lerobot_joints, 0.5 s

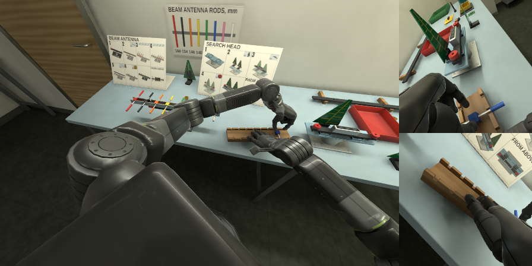R joints 61 14 -78 94 -140 64 -145, 459 87 -3, 0 -1 -100, 72 70 0, 32, tips 56 104 75, 27 144 95, 4 158 96, -18 147 95, -40 123 85. L joints 62 25 -53 73 71 -61 -11, 600 76 61, -3 -15 -99, -70 71 -9, 13, tips 14 -27 124, 15 -66 126, 7 -43 74, -10 -40 66, -21 -40 59. Torso joints 297. Base. Head 45 50. Camera 63 54 541, 42 45 -79, 70 -71 -3
{"right_j1.pos": 61.1, "right_j2.pos": 13.9, "right_j3.pos": -77.8, "right_j4.pos": 93.9, "right_j5.pos": -140.4, "right_j6.pos": 64.2, "right_j7.pos": -145.1, "right_grip.pos": 34, "right_thumb_x.pos": 55.8, "right_thumb_y.pos": 103.8, "right_thumb_z.pos": 74.6, "right_index_x.pos": 26.6, "right_index_y.pos": 144.3, "right_index_z.pos": 94.6, "right_middle_x.pos": 4.0, "right_middle_y.pos": 158.0, "right_middle_z.pos": 95.7, "right_ring_x.pos": -17.9, "right_ring_y.pos": 146.6, "right_ring_z.pos": 95.3, "right_little_x.pos": -39.7, "right_little_y.pos": 123.0, "right_little_z.pos": 85.0, "left_j1.pos": 61.8, "left_j2.pos": 24.9, "left_j3.pos": -52.9, "left_j4.pos": 72.5, "left_j5.pos": 70.6, "left_j6.pos": -61.2, "left_j7.pos": -10.6, "left_grip.pos": 14, "left_thumb_x.pos": 14.5, "left_thumb_y.pos": -26.9, "left_thumb_z.pos": 124.1, "left_index_x.pos": 15.1, "left_index_y.pos": -66.4, "left_index_z.pos": 125.5, "left_middle_x.pos": 6.7, "left_middle_y.pos": -43.3, "left_middle_z.pos": 73.6, "left_ring_x.pos": -10.1, "left_ring_y.pos": -40.0, "left_ring_z.pos": 65.7, "left_little_x.pos": -21.3, "left_little_y.pos": -39.5, "left_little_z.pos": 59.0, "t1.pos": 297.4, "forward.pos": 0.0, "left.pos": 0.0, "turn_left.pos": 0.0, "pan.pos": 44.7, "tilt.pos": 50.4}

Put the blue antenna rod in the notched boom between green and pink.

{"right_j1.pos": 61.5, "right_j2.pos": 12.6, "right_j3.pos": -78.5, "right_j4.pos": 90.7, "right_j5.pos": -137.2, "right_j6.pos": 65.7, "right_j7.pos": -146.8, "right_grip.pos": 16, "right_thumb_x.pos": 56.0, "right_thumb_y.pos": 103.6, "right_thumb_z.pos": 74.5, "right_index_x.pos": 26.5, "right_index_y.pos": 138.7, "right_index_z.pos": 100.2, "right_middle_x.pos": 4.9, "right_middle_y.pos": 141.7, "right_middle_z.pos": 113.5, "right_ring_x.pos": -17.1, "right_ring_y.pos": 140.7, "right_ring_z.pos": 101.5, "right_little_x.pos": -39.9, "right_little_y.pos": 123.3, "right_little_z.pos": 84.7, "left_j1.pos": 60.8, "left_j2.pos": 24.3, "left_j3.pos": -53.0, "left_j4.pos": 70.8, "left_j5.pos": 70.6, "left_j6.pos": -59.9, "left_j7.pos": -12.2, "left_grip.pos": 14, "left_thumb_x.pos": 14.6, "left_thumb_y.pos": -26.7, "left_thumb_z.pos": 124.1, "left_index_x.pos": 14.9, "left_index_y.pos": -65.5, "left_index_z.pos": 125.5, "left_middle_x.pos": 6.6, "left_middle_y.pos": -43.4, "left_middle_z.pos": 73.8, "left_ring_x.pos": -10.1, "left_ring_y.pos": -40.0, "left_ring_z.pos": 65.7, "left_little_x.pos": -21.0, "left_little_y.pos": -39.5, "left_little_z.pos": 59.1, "t1.pos": 296.9, "forward.pos": -0.1, "left.pos": 0.0, "turn_left.pos": 0.0, "pan.pos": 44.7, "tilt.pos": 50.4}
